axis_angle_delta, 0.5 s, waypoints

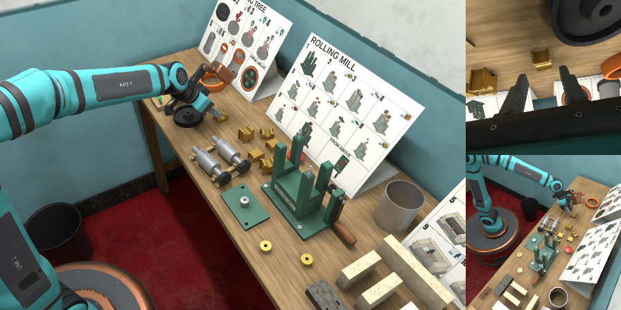R 738 176 59, 60 -3 -80, 6 100 0, 47. Camera 226 -553 800, 43 53 -73, 77 -64 0

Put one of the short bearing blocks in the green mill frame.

position: 1.3 -0.2 -3.9
